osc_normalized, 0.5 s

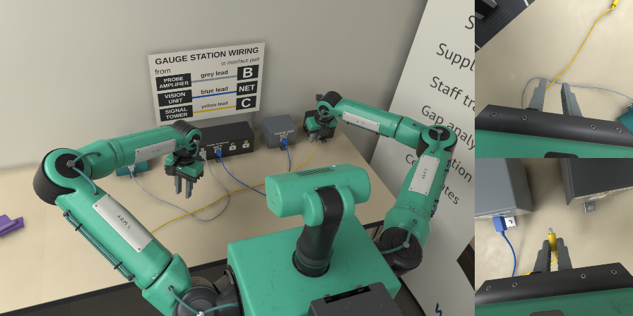R 706 -358 938, 25 1 -97, 0 -100 -1, 11. L 496 199 1009, -11 10 -99, 71 70 -1, 26. Base. Camera -353 315 1927, 70 -24 -67, -29 -96 3

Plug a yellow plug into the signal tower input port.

[0.087, -0.375, -0.108, -0.014, 0.021, 0.011, 1.00, 0.000, 0.000, 0.000, 0.000, 0.000, 0.000, 0.53, 0.000, 0.000, 0.000]
